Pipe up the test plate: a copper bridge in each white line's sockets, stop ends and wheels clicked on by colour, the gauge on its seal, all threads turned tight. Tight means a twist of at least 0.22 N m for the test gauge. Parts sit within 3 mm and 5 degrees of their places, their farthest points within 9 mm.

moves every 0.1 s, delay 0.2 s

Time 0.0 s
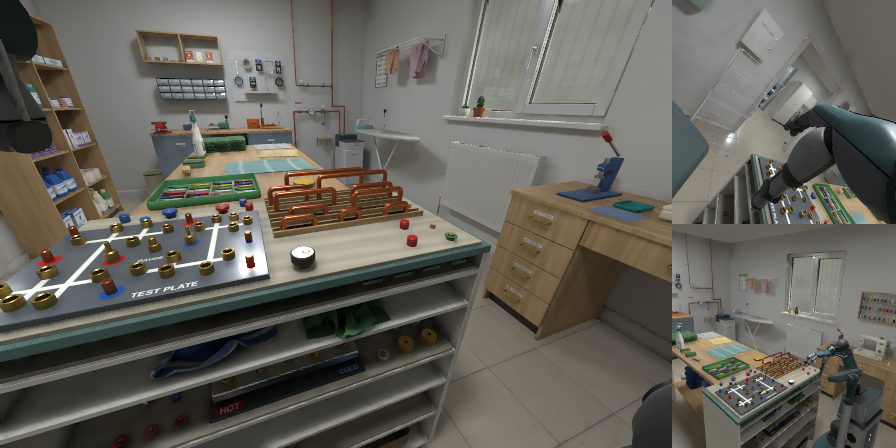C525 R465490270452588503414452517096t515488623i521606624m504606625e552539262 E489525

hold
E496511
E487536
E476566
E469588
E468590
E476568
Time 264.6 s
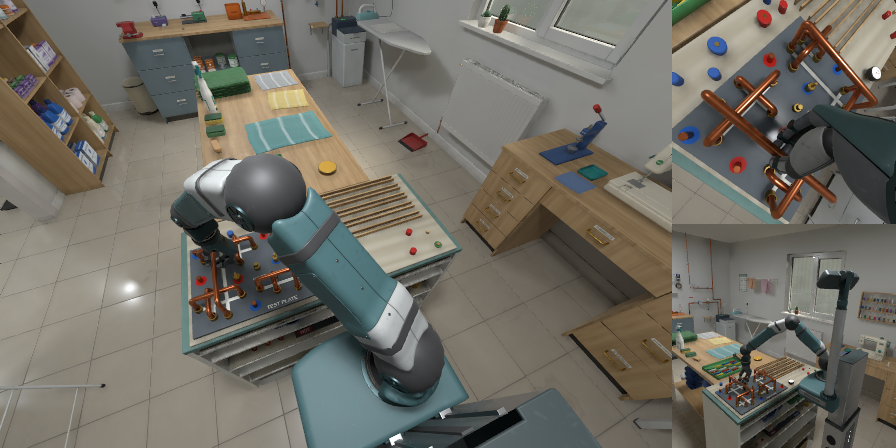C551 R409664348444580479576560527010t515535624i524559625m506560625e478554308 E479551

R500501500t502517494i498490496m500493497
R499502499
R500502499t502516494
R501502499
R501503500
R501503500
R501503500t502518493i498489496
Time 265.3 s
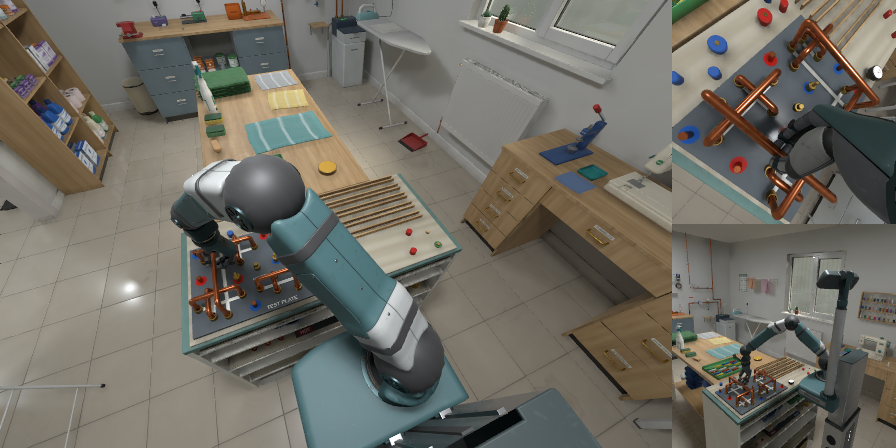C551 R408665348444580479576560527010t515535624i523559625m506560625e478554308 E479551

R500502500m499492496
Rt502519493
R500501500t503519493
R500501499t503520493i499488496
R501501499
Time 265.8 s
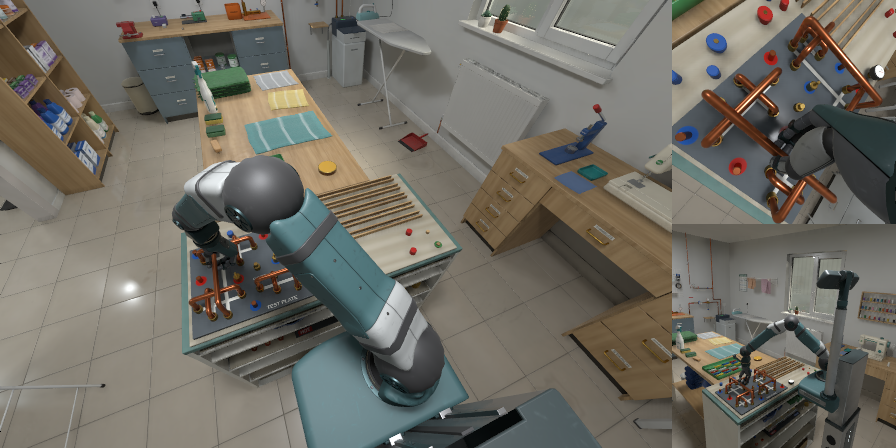C551 R408666348444580479576560527009t515535624i523559625m506560624e477555309 E479551

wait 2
R500501500t502518493i498489496m500493497
Rt502517493i498490496
R500500500t502516494m500494497
Rm500494498
Rt501513496i498493498m500496499
Rt500504499i499498500m500498500
R500499500t500499500i500501500m500501500
R500499500t500497500i501503500m500503500
R500499500t500501499i500500499m500500499
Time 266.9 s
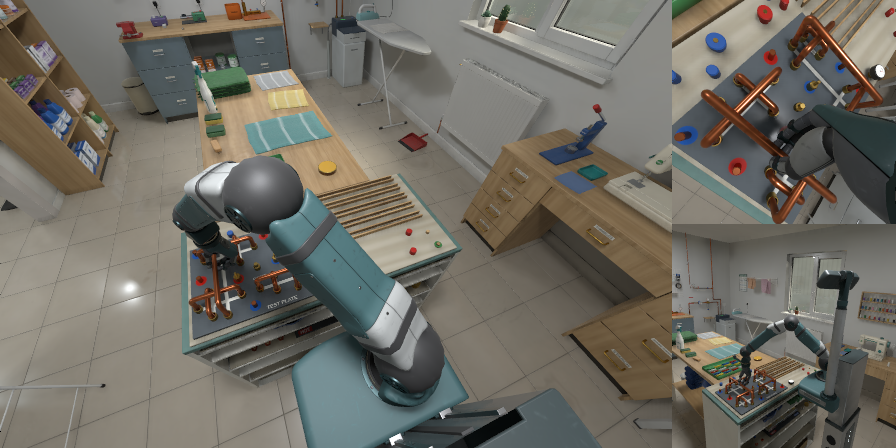C551 R408667348444580479576560527011t515534624i524560625m506560625e477555309 E479551

R501498500t500499500i500501500m500501500
R502497501t500495500i500505500m500505500
R504495502t500493500i500507500m500507500
R505491502t500495500i500505500m500504500
R507480503
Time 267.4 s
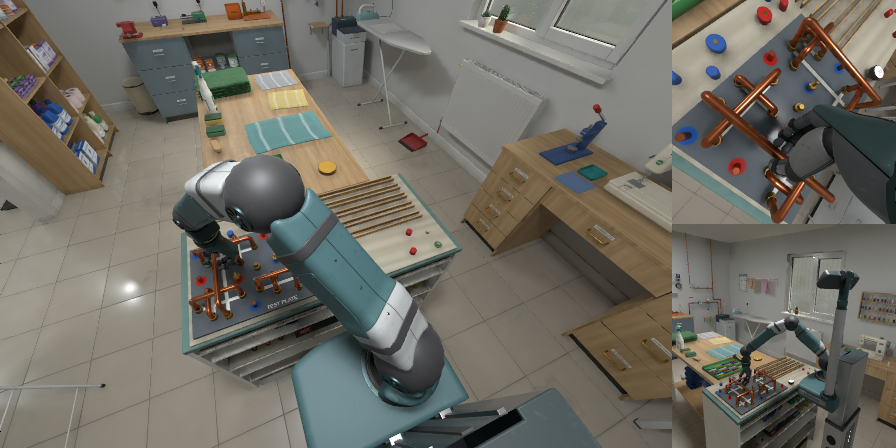C551 R409666348444580479576560527020t515530624i524564625m506565625e477554309 E479551

R508468503t500499501m500500501
R505453503
R501442502500499500500
R498435503500496500500
R496436506501493501500t500497500i500503501m500503500
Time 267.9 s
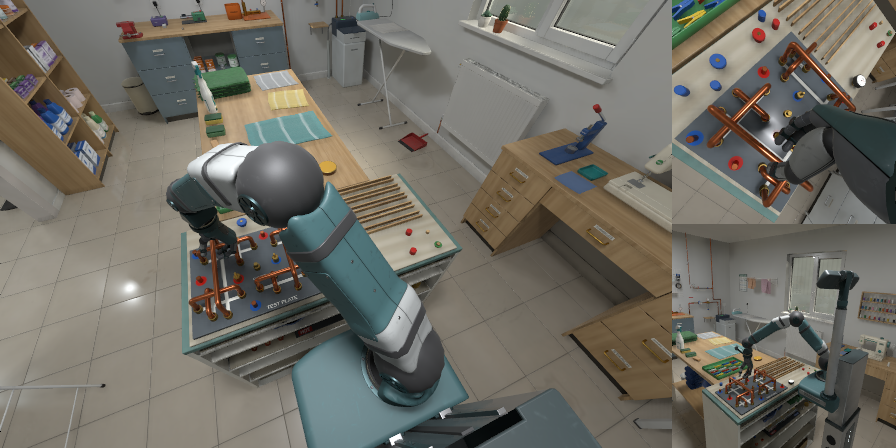C551 R412652349444580479576560527027t515526624i524568625m506568625e484548306 E479551

R492456515503484504500
R486481525505474505500i500502500
R482507532506468505500
R480524533508465505500
R481531532510465505500
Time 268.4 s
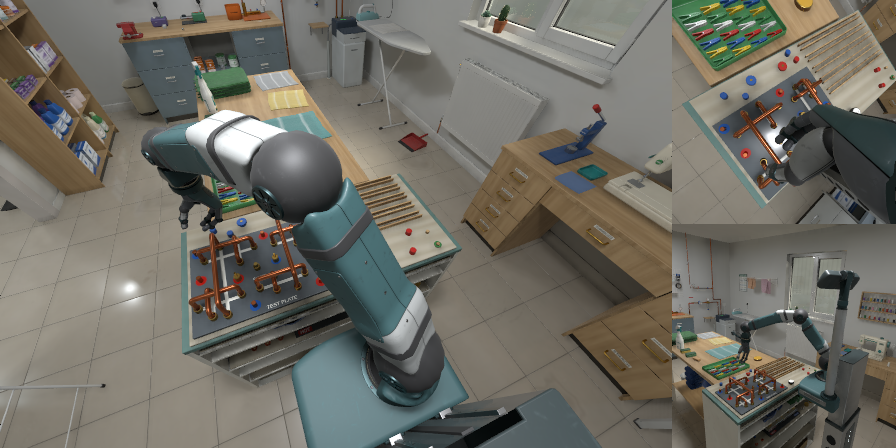C551 R407627357448579467561561550032t515523625i524570626m506571626e489544305 E479551

R481531531511465505500
R481530531512465503500
R480530531513465502500
R480530529514465502500
R481529528515465501500
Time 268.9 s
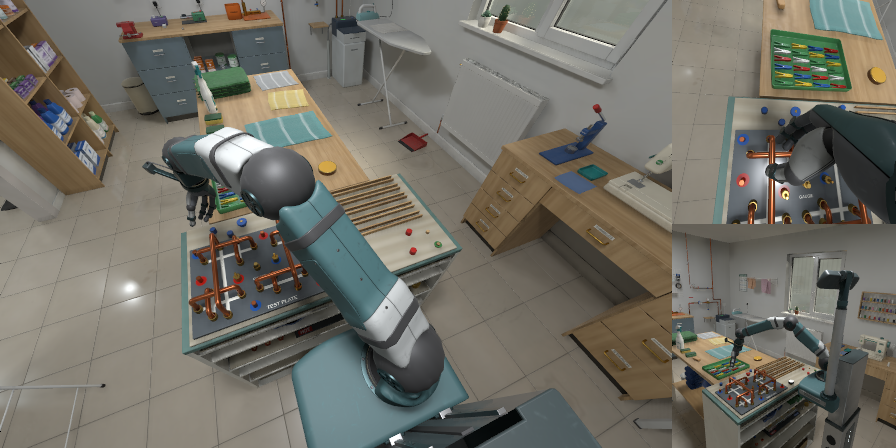C551 R398642373470584454511551585033t515523625i524570625m506571626e480557316 E479551

R482529528515466500500
R481529528516467499500
R481529527517467498500
R482530525517468498500
R484537521515472498500
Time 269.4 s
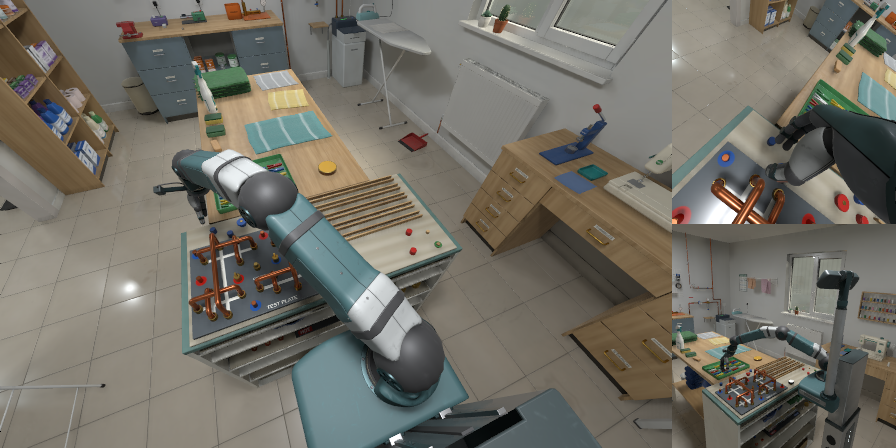C551 R390657389498595468455528585033t515523625i524570625m506571626e472575325 E479551

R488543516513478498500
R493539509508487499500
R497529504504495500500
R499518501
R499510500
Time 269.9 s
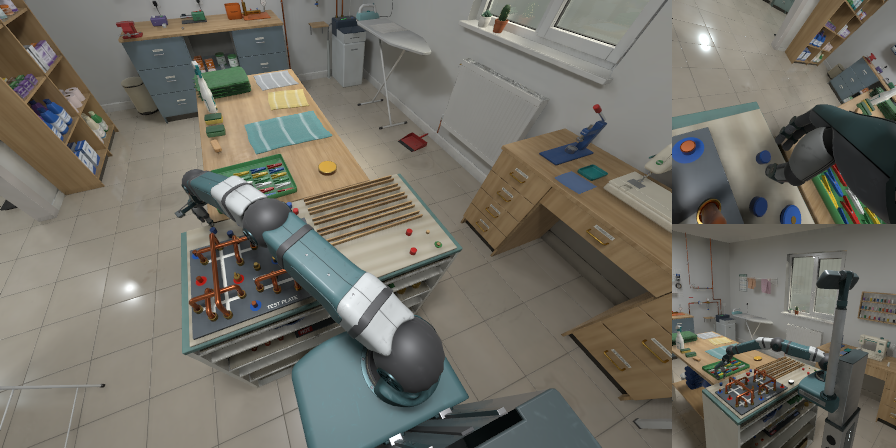C551 R384676398511599490426514566033t515523625i524570625m506571626e467595330 E479551

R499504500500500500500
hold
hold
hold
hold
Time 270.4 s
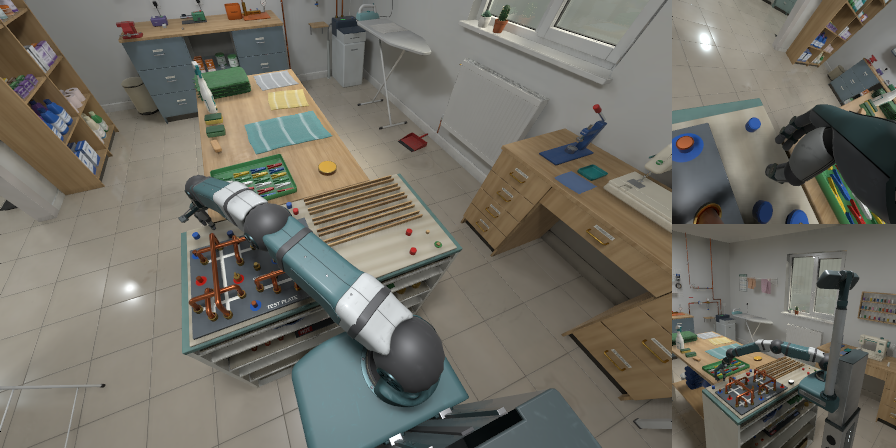C551 R384680399511599491426514566033t515523625i524570625m506571626e466599331 E479551

R497497499
R492495498500499500500
R489497497
R488501497500498500500
R492503498
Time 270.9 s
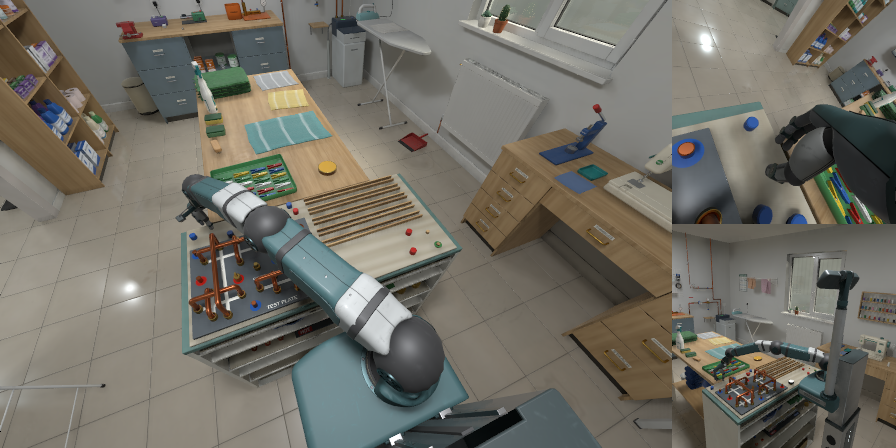C551 R382679398510599491425514565033t515523625i524570625m506571626e465601331 E479551

R497503499
hold
hold
hold
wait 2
R496499498501500501500
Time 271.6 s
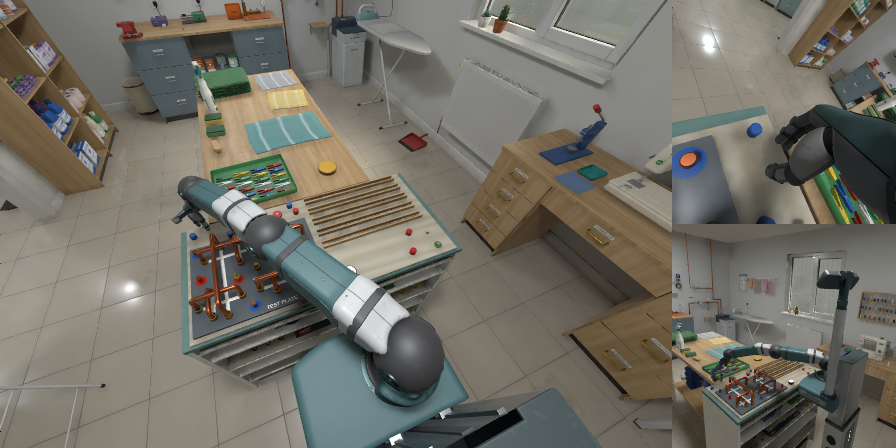C551 R379680397511599491424514564033t515523625i524570625m506571626e464608330 E479551

R490498495502499502500
R482496491503497504500
R475495488504496506500
R477498489505497506500
R483502492504498505500
R491504495503499504500
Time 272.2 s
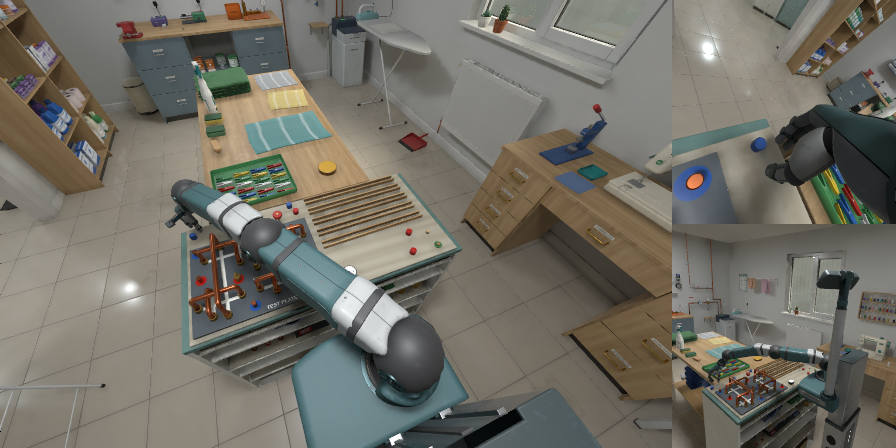C551 R371678394506600496422507562033t515523625i524570625m506571626e462608328 E479551

R496504498
R499502499
R500501500
hold
hold
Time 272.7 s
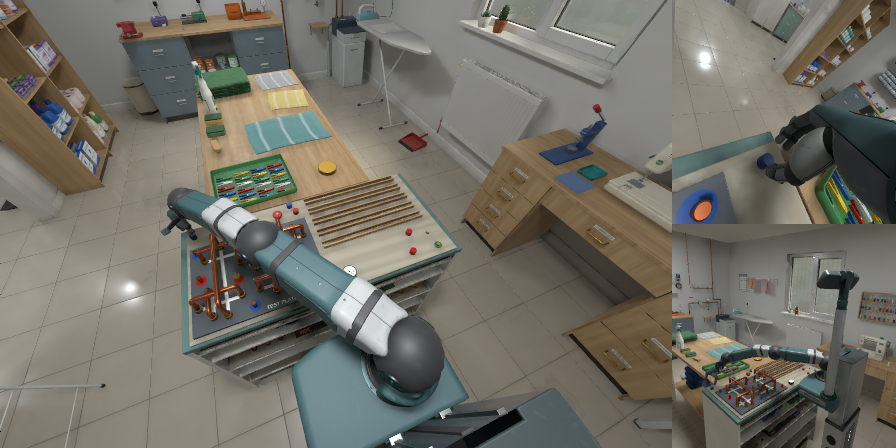C551 R366680392500600500420500560033t515523625i524570625m506571626e461607326 E479551

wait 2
R500503500
R500506501
R500511501
R500514501t500507500i500495500m500494500
R500514500
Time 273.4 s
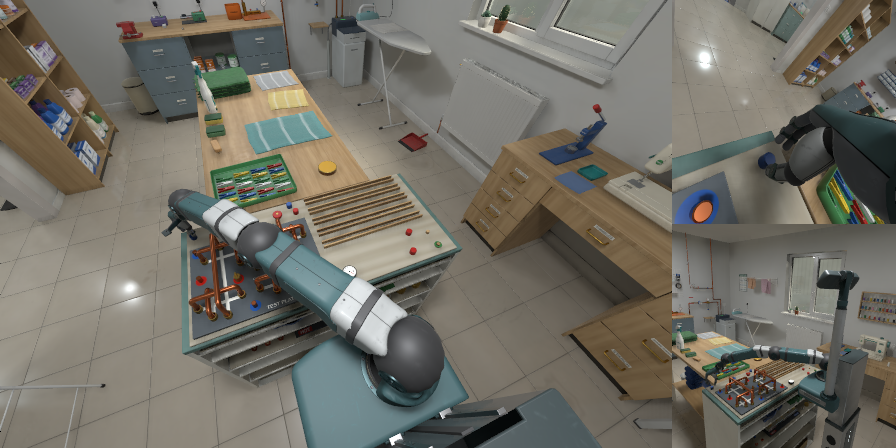C551 R366682392500600500420500560033t515523625i524570625m506571626e461609326 E479551

R501513500t500506500i500495500m500494500
R500509500t500505500i500495500m500494500
R500506500t500499500i500495500m500494500
Ri499495500m500494500
Rt501506499i499499500m500498499
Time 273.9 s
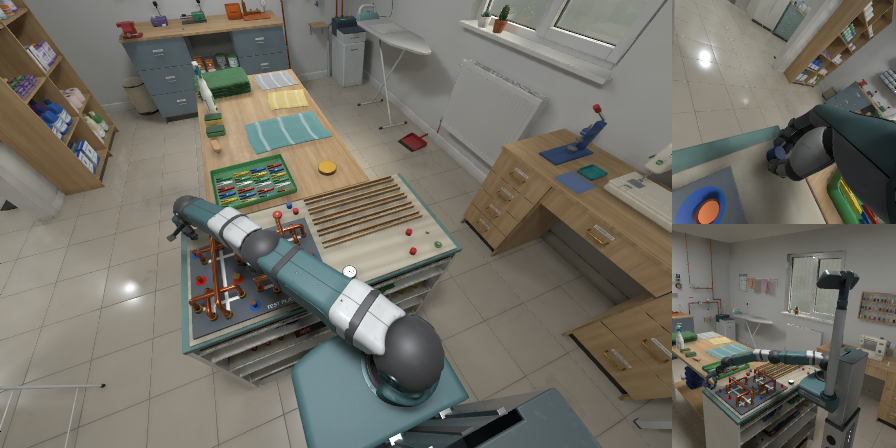C551 R367688392500600500420500560019t515530625i524564625m506563626e461615326 E479551

Rt501514497i499498499m500498498
R500500500t502520494i499496498m500496497
R500494500i499493497m499494497
R501487499i499491497m499491497
R505478491500499500500
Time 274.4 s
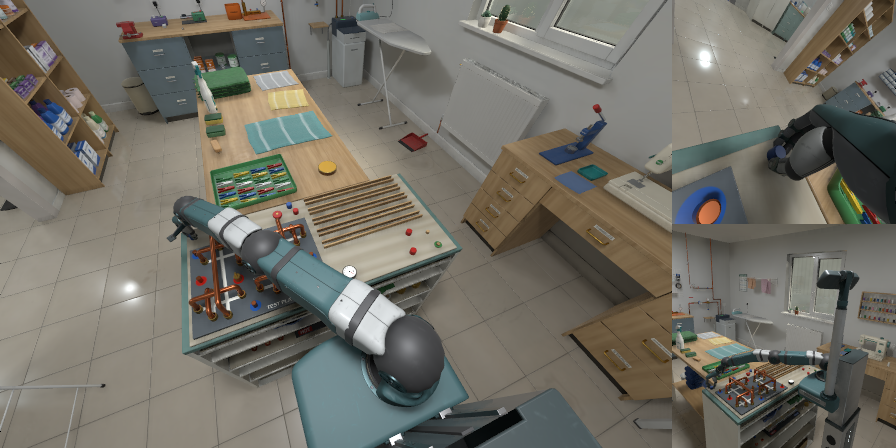C551 R366688392500600500420500560015t515533624i524563626m507562626e461616326 E479551

R511474479500498500500
R519476465500497500500t501515495
R524483457500497500500
R522493461499497499500
R516499471499498499500
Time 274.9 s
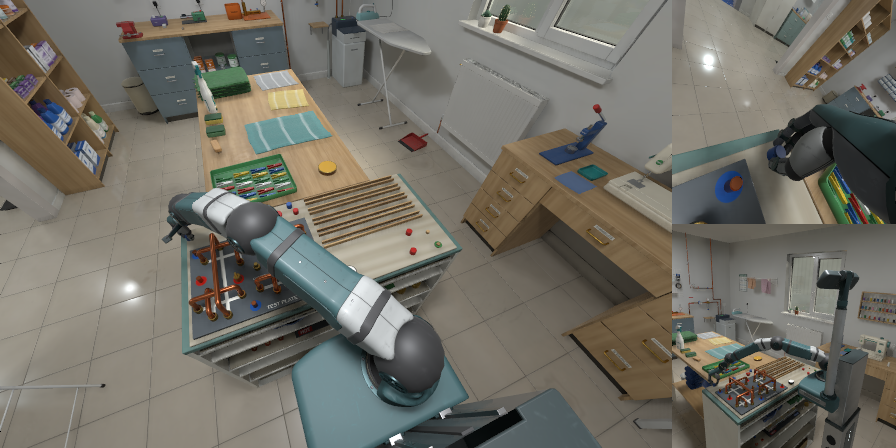C551 R372677382499600501418499558014t515533624i524563625m506561626e462590323 E479551

R509504483
R503505493
R501503498
hold
R500500500
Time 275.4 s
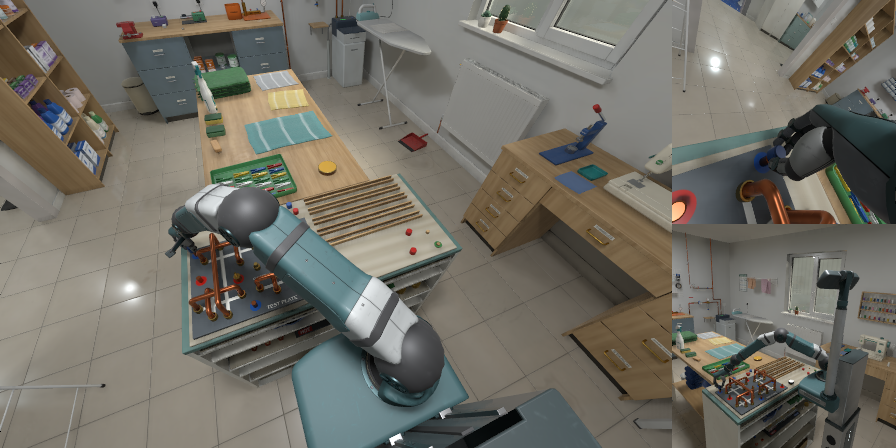C551 R378677371500600500417500556014t515533624i524562625m506561626e465576318 E479551

hold
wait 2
R501501500
R502503500
R502504501
R501504501
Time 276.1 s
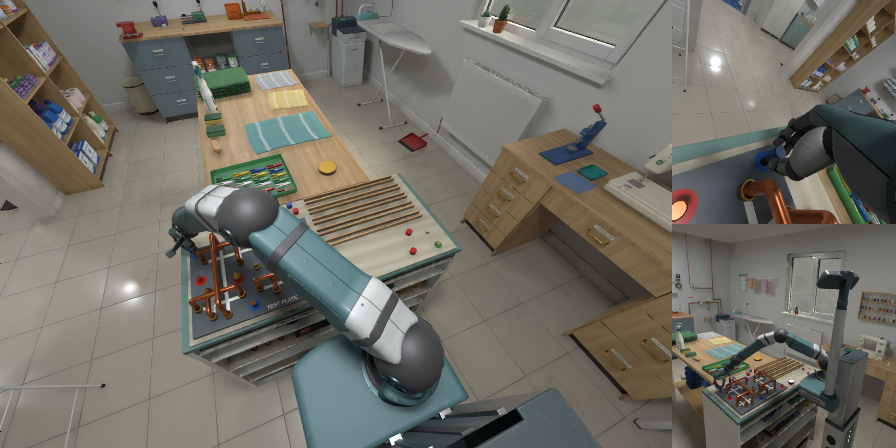C551 R378677371500600500417500556014t515533624i524562625m506561626e465576318 E479551

R500503500
R501503500
R500503500t500515495m500492496
R500503500
R499503500
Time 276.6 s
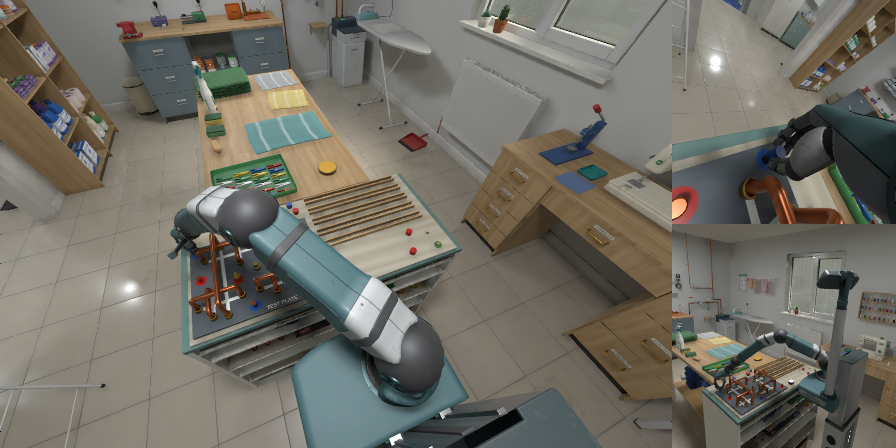C551 R378679371500600500417500556014t515533624i524562625m506561626e465577318 E479551

R500504499
R501505499
R501505499
R501505500
R501506500
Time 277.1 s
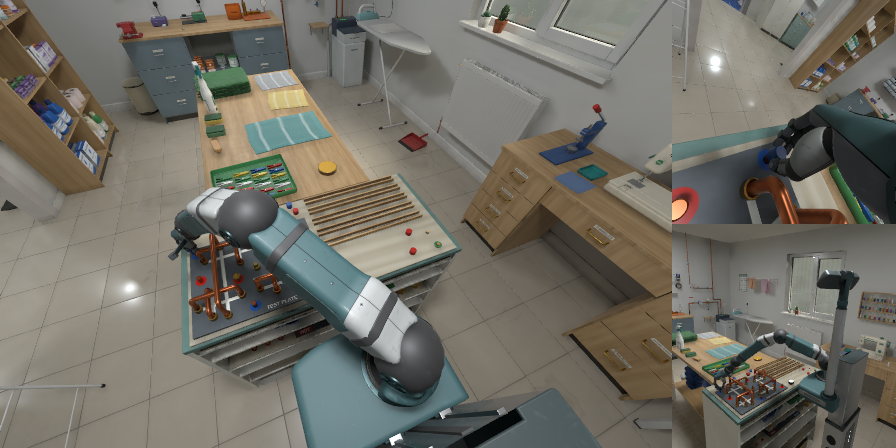C551 R378680371500600500417500556014t514532624i524562625m506561625e464578318 E479551

hold
hold
hold
R500506500t503527490i497487496m499487494
R500507500t506541479i496480492m499480490
R501509500t507544475i496477490m499478488
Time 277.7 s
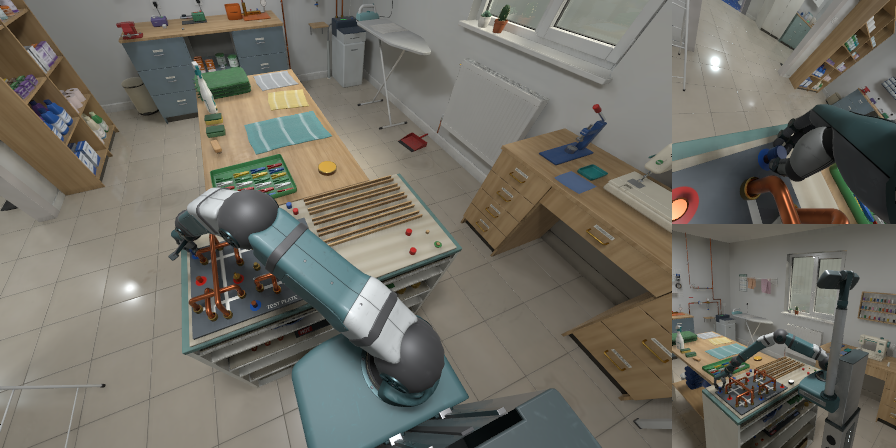C551 R378680371499600500417499556014t514532624i524562625m506561625e464578318 E479551

R501507500
R500509500
R499511500t509540477m500479488
R498512499t512537479i488479490
R499514499
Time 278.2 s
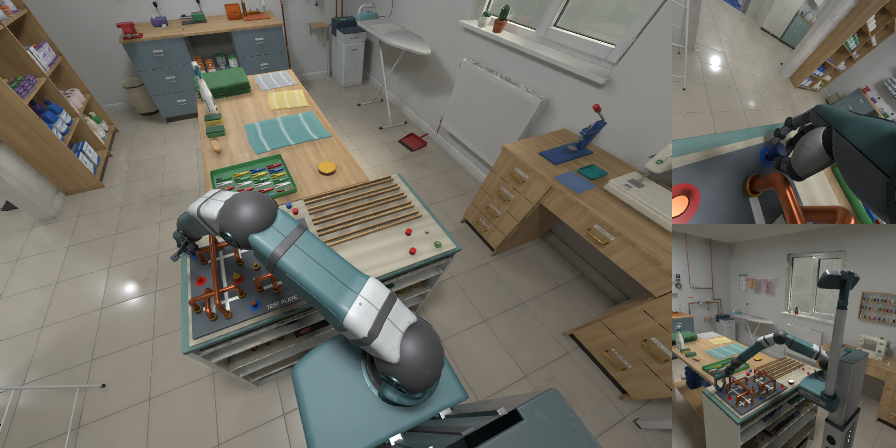C551 R378682371500600500417500556007t511537622i531559624m505559624e464579319 E479551

R499515499t511538478i489483492m500481489
R499516499
hold
R500515499
Ri490479491
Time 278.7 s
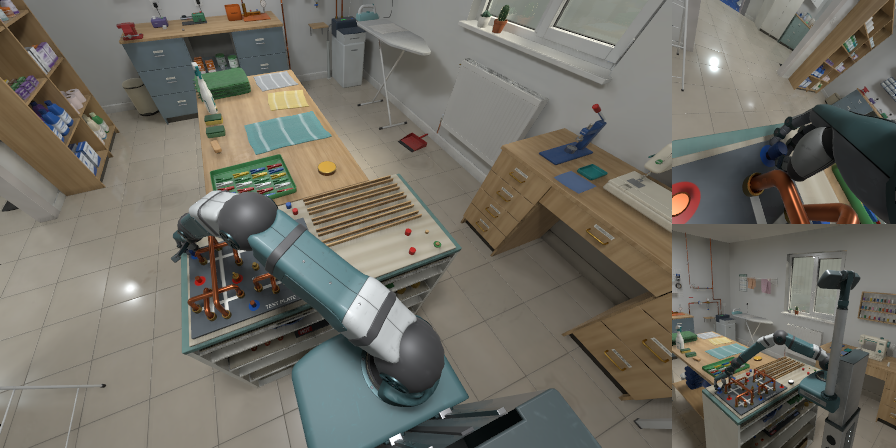C551 R377683372498600501417498556005t509539621i530560625m505557624e463580319 E479551

hold
hold
hold
R501503497t510519491i496484495m500492496
R501495497500499498500t504499501i501498500m499501501
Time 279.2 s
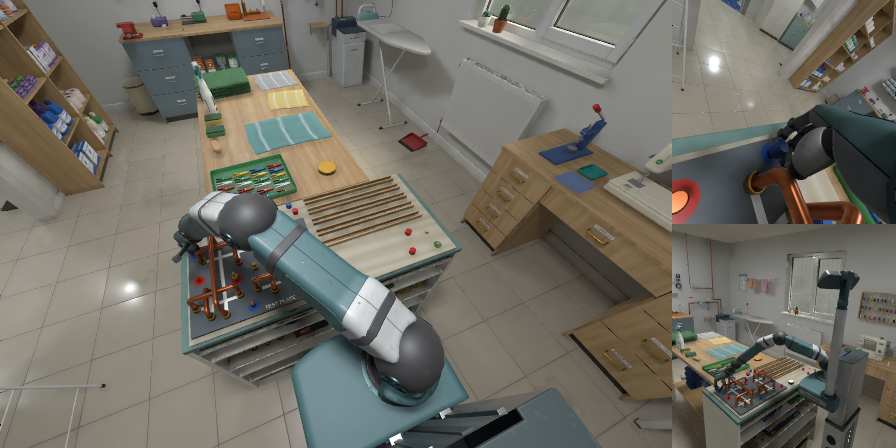C551 R378685372499600501417499556000t506545619i526564626m505554622e463580319 E479551

R500495498500499499500t503493502i501501500m499505501
R500495498t503492502i501503499m500506501
R501493498t503486502i500506499m500511501
R500491499t506484503i499505499m501512501
R499486500t505489502i497503499m501511501
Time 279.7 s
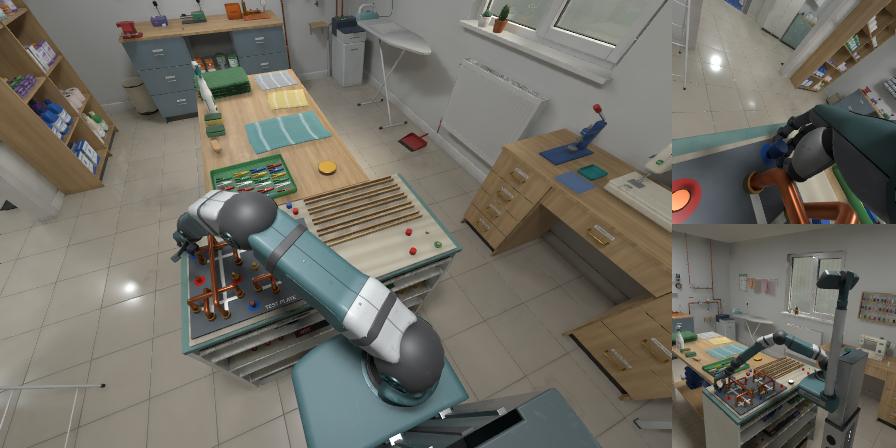C551 R378683371500600500417500555011t508538621i528568626m504560624e464579319 E479551

R500484501t506500502i497494500m502499501
R499487502t503504501i498494500m502497500
R496493503m501496500
R493497503t500503500i499495500m500495500
R492499503
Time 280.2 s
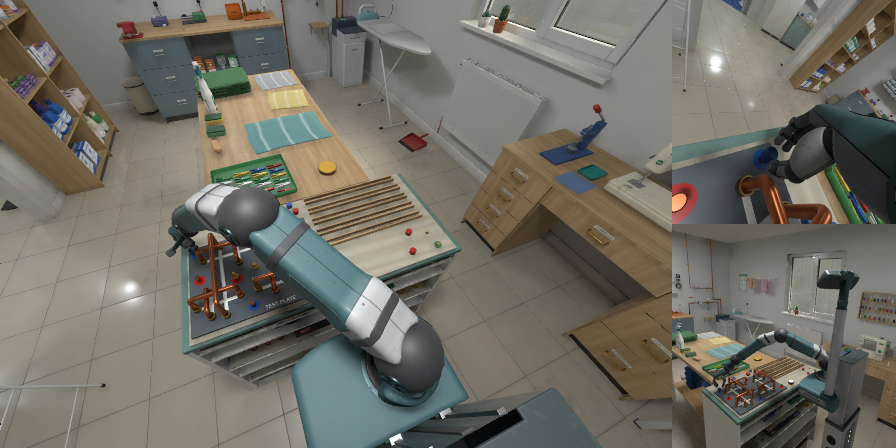C551 R377676372500600500417500555022t515529624i524566625m506567625e465576318 E479551

R493501503i499500500m500500499
R495503502t501506498i500498499m500498499
R497503501t501502500i500498500
R499501500t501506498i500495499m500496499
Rt501510497i499494499m500494499
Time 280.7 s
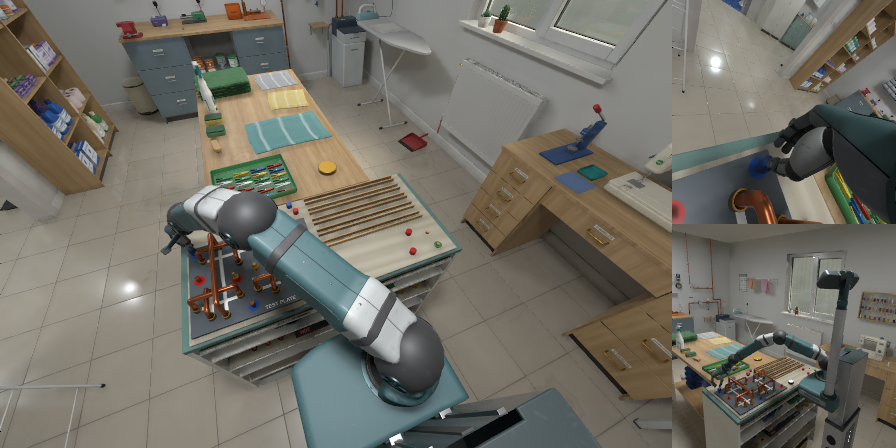C551 R374676373500600500417500555014t515534623i523563625m506563624e464579318 E479551

Rt499496501i500502500m500502501
Ri501503501m500503502
R500502500
R500505500t500497501
R500508500
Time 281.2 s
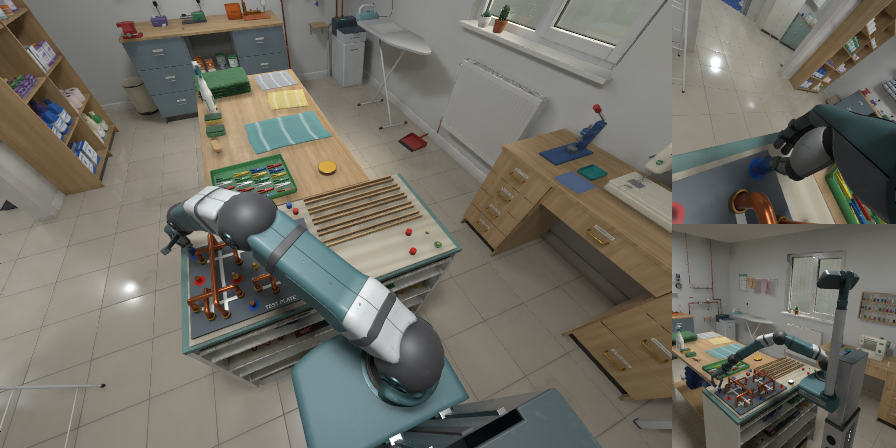C551 R374677373500600500417500555012t515534623i523561625m506562625e464579318 E479551

R501510500
R500514500
R500516501
R500517500
R500520500t501503500
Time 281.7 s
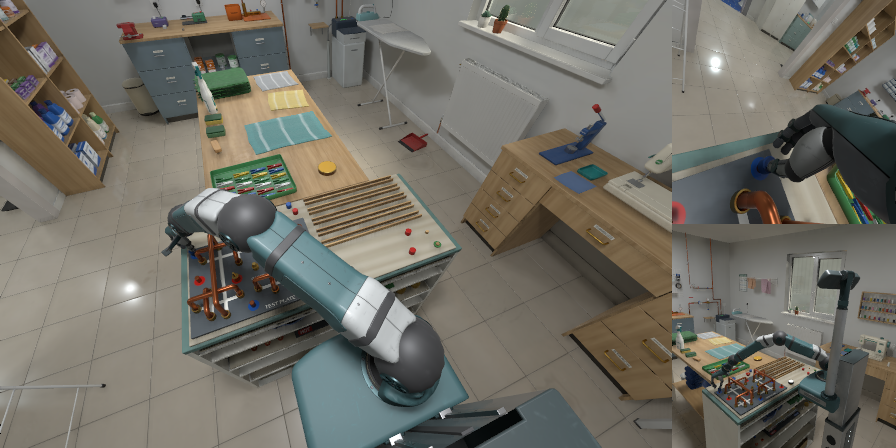C551 R373678373500600500417499555018t515529625i524562625m506563626e463581319 E479551

Rt501503500
R500521501t502504500
hold
Rt502503500
Rt502504500
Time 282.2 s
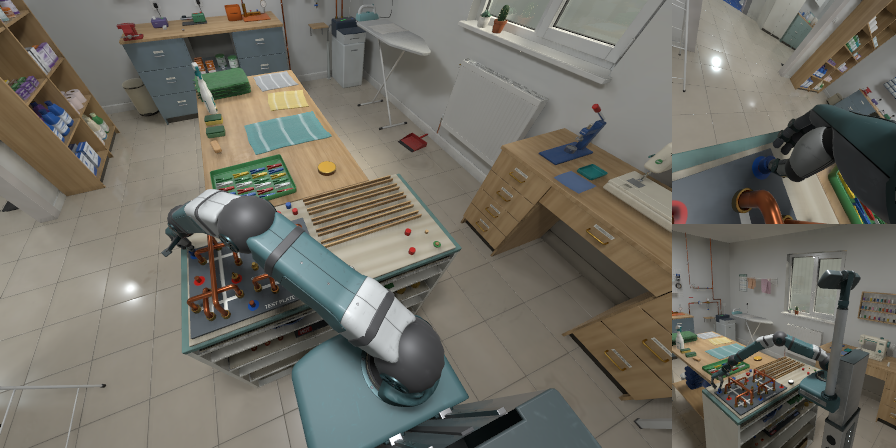C551 R373679374500600500417500555017t514530624i524562625m506563626e462582319 E479551

Rt502504500
hold
Rt503505500
R500517501t503502500i500503500m500502500
R500512501t503502499
R500505501t503501499
R500491501501499500500
R502475502502498500500t503501500
R510459509504496499500t500499500
R522454517506495497500t498492500i500506500m500506499
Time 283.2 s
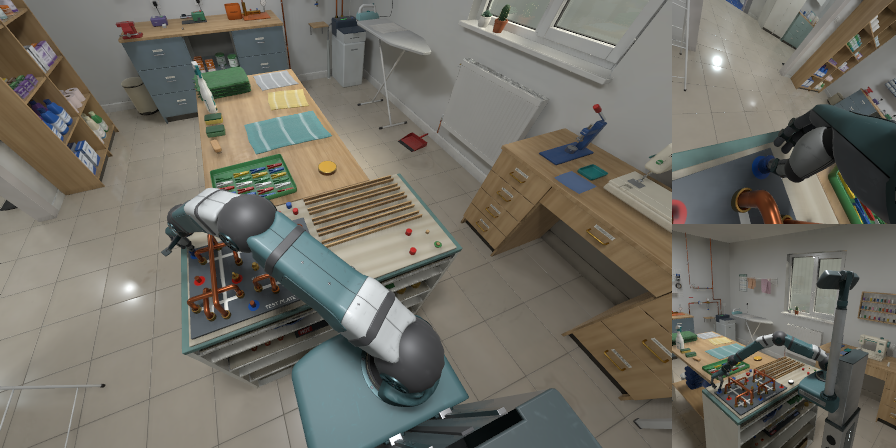C551 R374678373501600500416501555019t516531624i524564625m506564626e464580318 E479551

R533461527506496496500m500506500
R542474535506497495500
R545497537507496493500
R540519533508493492500
R527538522507492493500
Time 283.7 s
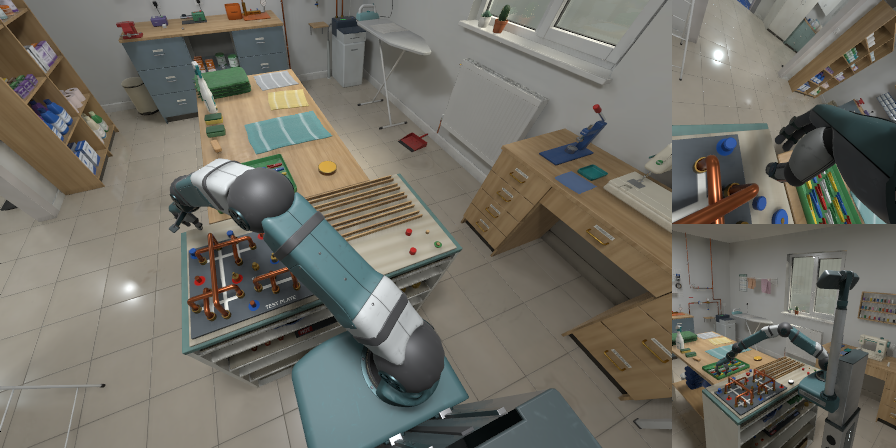C551 R387658384506599510413501549031t515524624i524570625m506570625e473566319 E479551

R515547513506492495500
R507541506504493496500
R503529502503495497500
R501516500
R500509500
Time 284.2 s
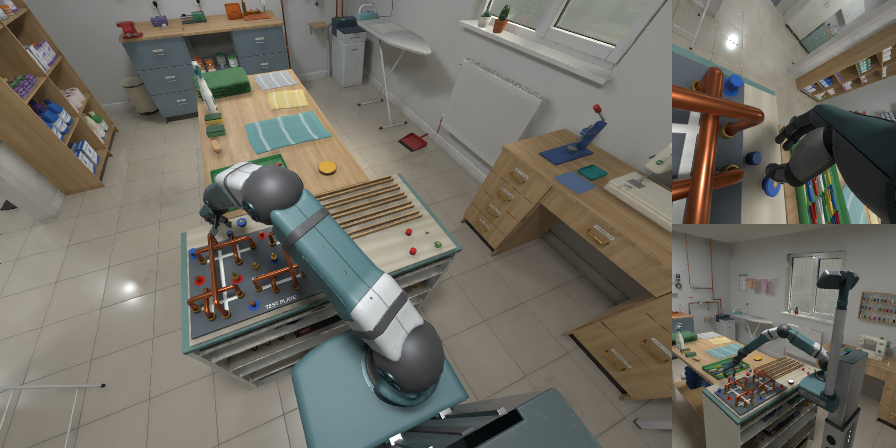C551 R400675394515596522407506537032t515523624i524570625m506570625e474572326 E479551

R500504500500500500500
hold
hold
R500499500
hold
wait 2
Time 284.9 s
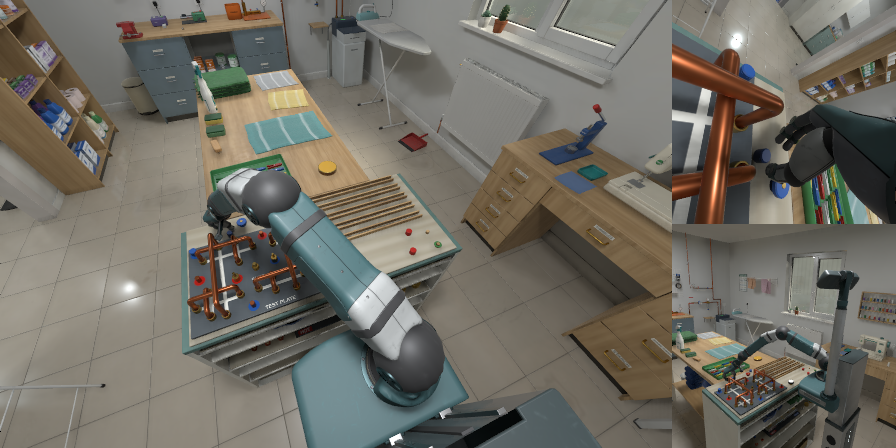C551 R400680394516596524407506535032t515523624i524570625m506570625e473575327 E479551

R500503500
R500507500
R500511500
R500513501t500504501i500495500m500495500
R500514500
R500513500t500505500i500495500m500494500
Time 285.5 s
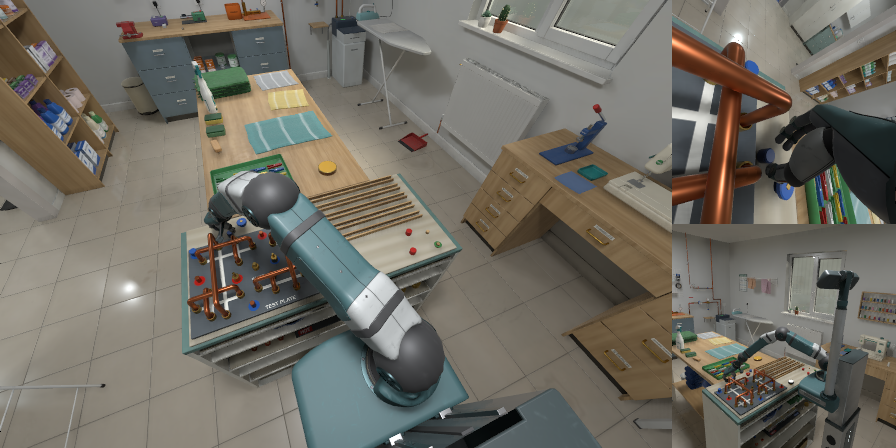C551 R400683394516596524407506535032t515523624i524570625m506570626e472577327 E479551

R500509500t500506500i500495500m500494500
R501506500t500505500i500495500m500494500
R501503500t500505500i500495500m500494500
Rt500504499i499499500m500498499
Rt501510497i499497499m500497498
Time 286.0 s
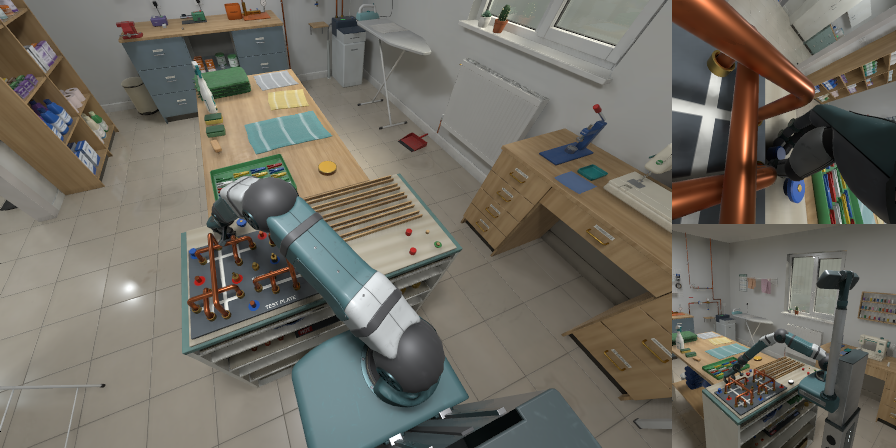C551 R400688395516596524407506535018t515529625i524563626m506562626e471580328 E479551

R500500500t502516495i498494498m500494497
R500495500t502516495m500493497
R500487500t501516495i499491498m499491497
R501474499i499491497
R502463496
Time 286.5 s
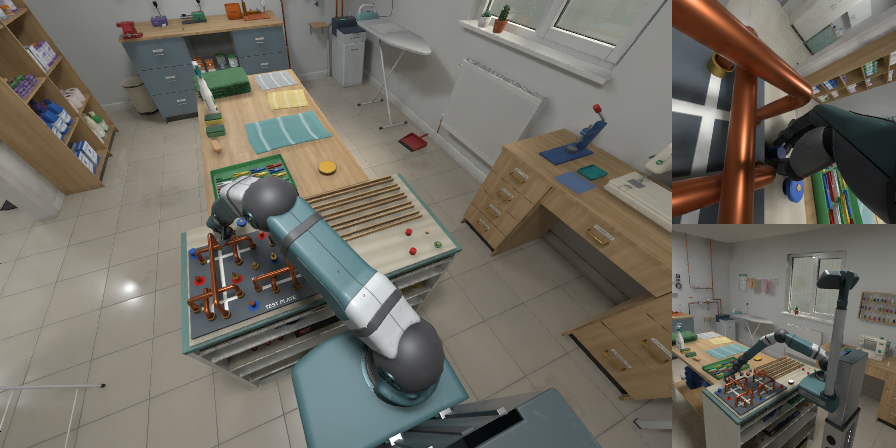C551 R400688395516596524407506535015t515532624i524562626m507561625e471580328 E479551

R507453487500499500500m500492496
R513450475500498500500
R520455462500497500500
R526465451500496499500
R529476445499496499500
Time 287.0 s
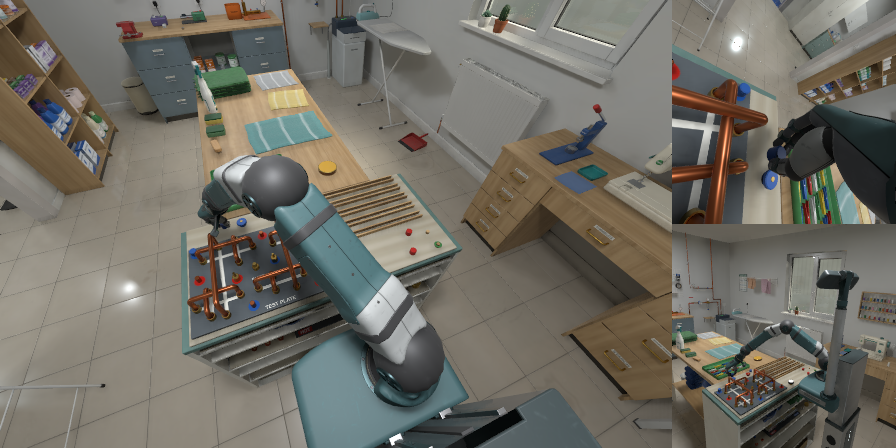C551 R404665387515596525406506533015t515531624i524562625m506560625e477564321 E479551

R531483442499495499500
R531488441499495499500
R532490440499494500500
R531494439500493500500
R531500440499492499500
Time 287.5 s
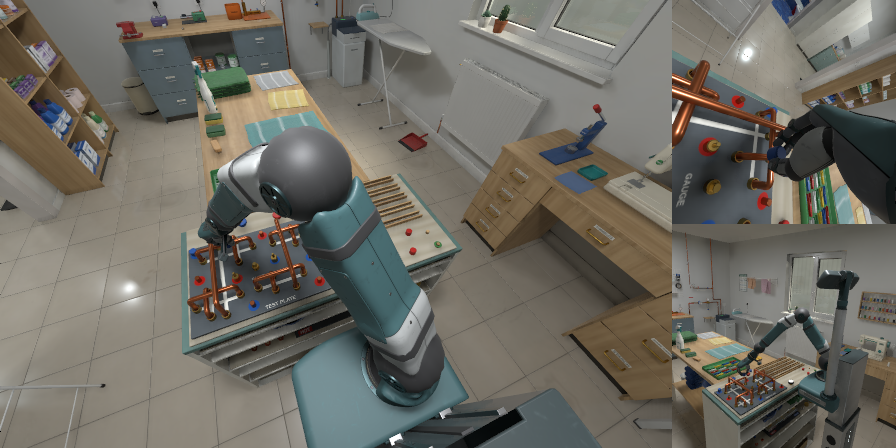C551 R419654358513596526403506525015t515531624i524561625m506560625e492542304 E479551

R529514444499493499500
R526529449499493499500
R518541463499494499500
R510546476499496500500
R505539487
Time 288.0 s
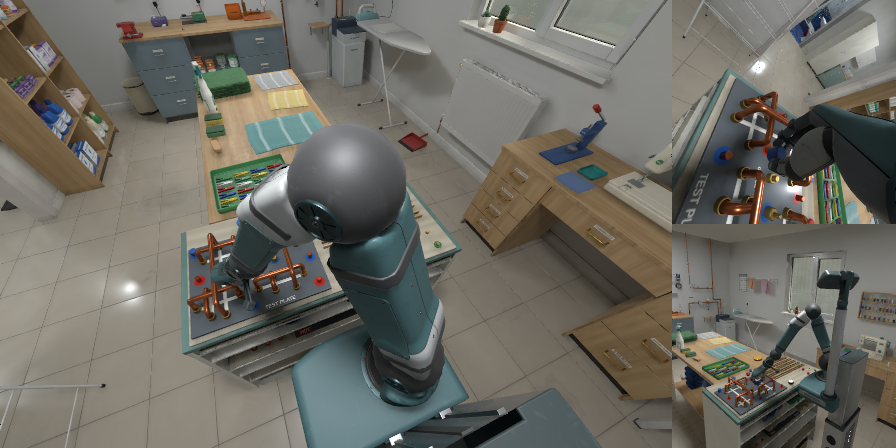C551 R434661329509596527401506512015t515531624i524561625m506560625e501534291 E479551

R502528494
R501516498
R500508499
R500503500
R500501500
